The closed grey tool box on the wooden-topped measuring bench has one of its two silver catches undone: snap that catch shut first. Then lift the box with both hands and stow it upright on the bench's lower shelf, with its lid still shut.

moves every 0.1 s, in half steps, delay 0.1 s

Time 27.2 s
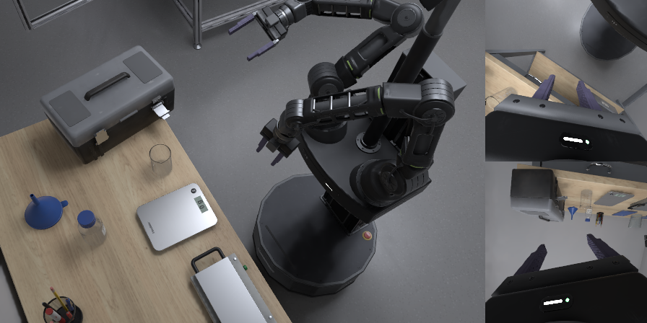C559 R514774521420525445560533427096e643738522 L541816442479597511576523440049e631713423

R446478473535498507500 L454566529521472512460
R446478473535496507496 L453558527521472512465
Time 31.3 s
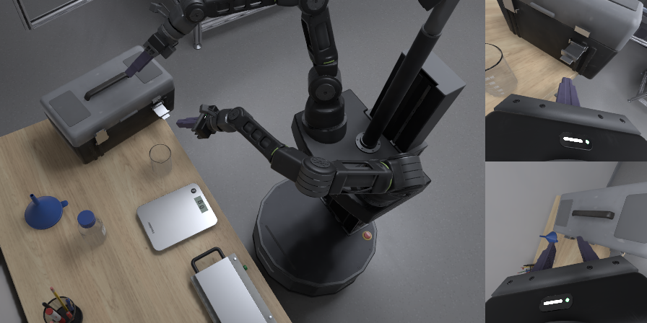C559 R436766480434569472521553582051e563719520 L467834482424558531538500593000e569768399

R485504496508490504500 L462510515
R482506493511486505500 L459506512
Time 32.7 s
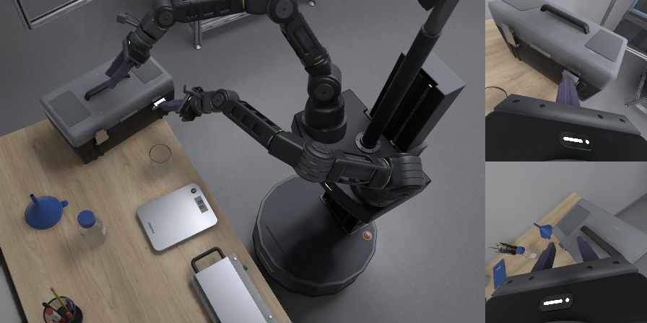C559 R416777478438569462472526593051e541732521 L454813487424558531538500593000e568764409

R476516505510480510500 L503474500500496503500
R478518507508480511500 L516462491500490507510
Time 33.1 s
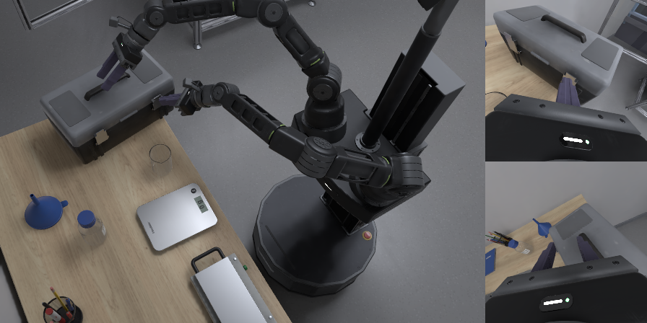C559 R411780479439567458458518589051e537737522 L454808487422556528534500594000e570761410

R478520511507478512500 L527442476501472512500
R478520511507480512500 L525452477502470513536
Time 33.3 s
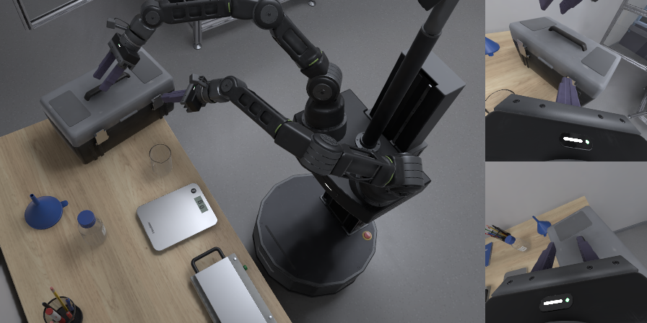C559 R408783480440566455449512585051e532742524 L458799484416551520523501597002e573752409

R479520513505482511500 L521462482502470513500
R483516510504482512500 L520468483501470514531e505490524
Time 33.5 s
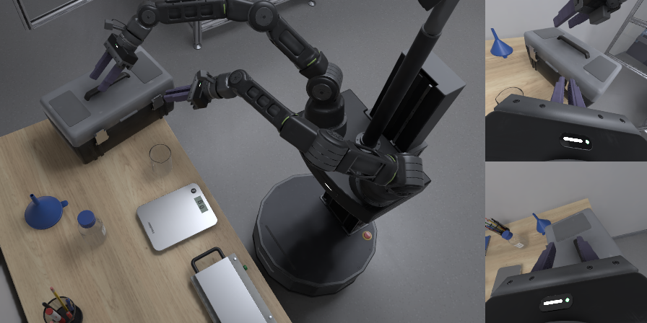C559 R405786482441565452442507581051e529747525 L460795481412547511513501599020e575749411

R485514511504486509500 L518474484501474514500
R489510508503490508500 L517478485501478512517
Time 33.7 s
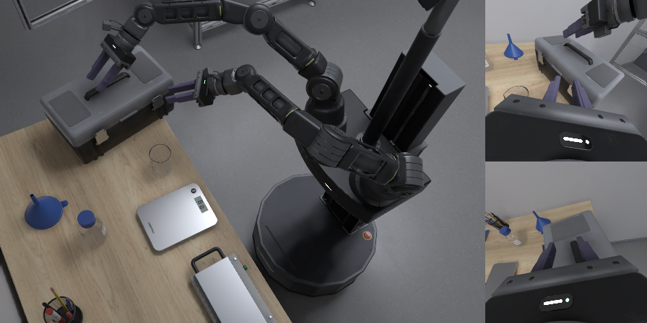C559 R403788483442563449436504577051e527750525 L462792480409542501502501600038e575749413

R495506504502492506500 L513484491500484507500
R498504504501496504500 L508490494501488504500
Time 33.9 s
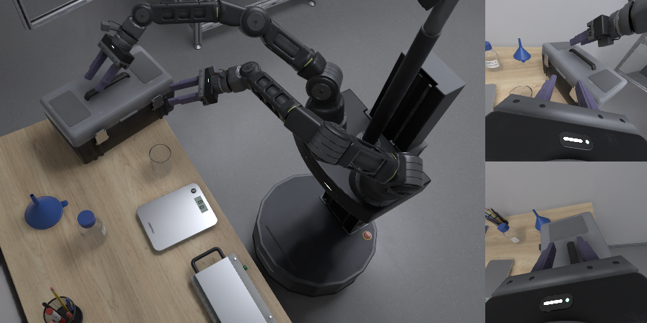C559 R401789484442562447433501575051e525753525 L463790479408539495495500600051e576748415

R501500502501498502500
hold
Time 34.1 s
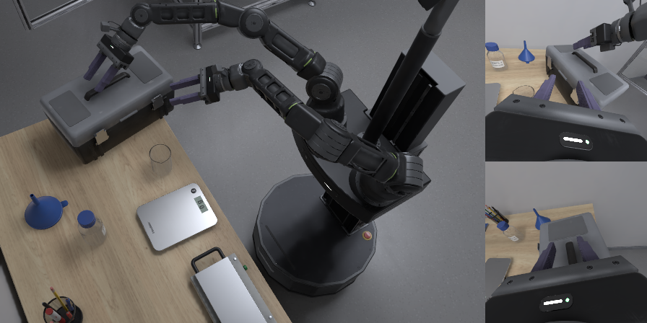C559 R401790484442562447432500574051e525753525 L464789478408537492491500600051e576748416

L503498498
L504498499
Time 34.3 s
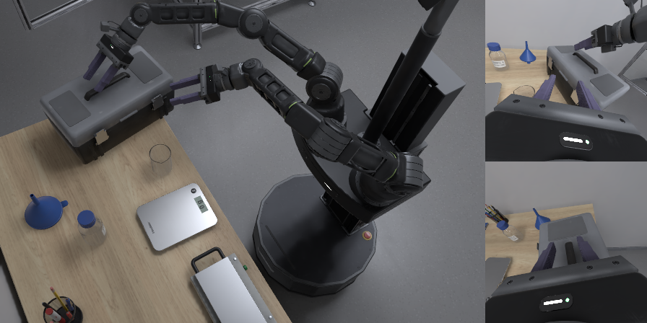C559 R401790484442562447432500573051e525753525 L464789478408537492491500600051e576748416

R502500499500500500495
R499510496
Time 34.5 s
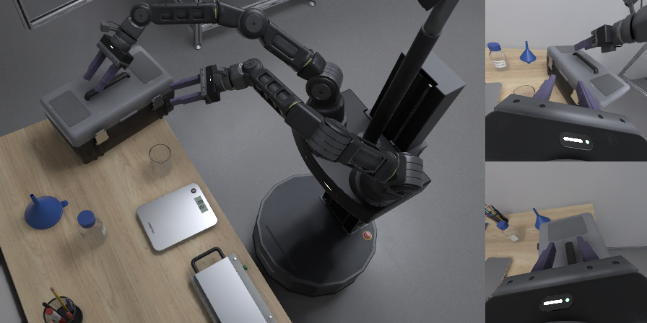C559 R401790484442562447432500574051e525754525 L464789478408537492491500600051e576748416

R495522494500500500491
R494528492
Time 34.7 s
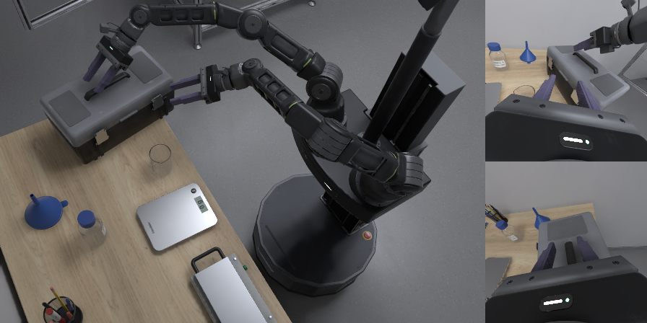C559 R400793484443562447432500573042e524755525 L464789478408537492491500600051e576748416

R494528492
R495526494
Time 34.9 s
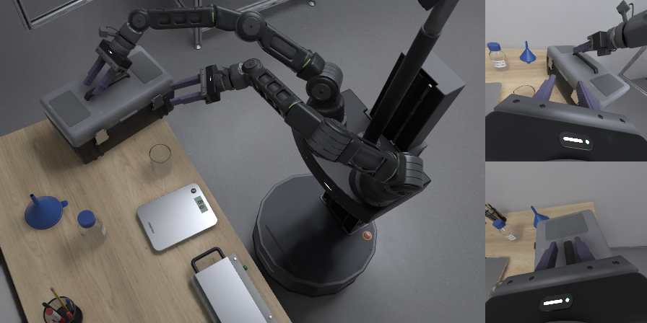C559 R399796483443562447432500573042e523757524 L464789478408538492491500600051e576748416

R496520495
R499510496
